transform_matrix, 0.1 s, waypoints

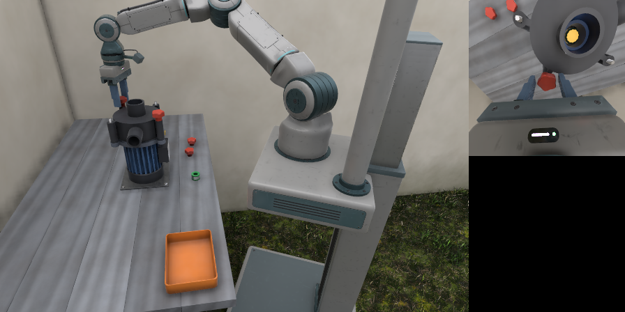R 665 2 1020, 0 0 -100, -14 99 1, 47. Base. Camera 30 814 1401, 24 -82 -52, -96 -29 2
matrix: -0.990 -0.144 -0.003 0.665 -0.144 0.990 0.005 0.002 0.003 0.005 -1.000 1.020; gripper: 0.047
base: 0.000 0.000 0.000

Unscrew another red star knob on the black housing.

matrix: -0.955 0.296 -0.001 0.666 0.296 0.955 0.006 0.002 0.003 0.005 -1.000 1.022
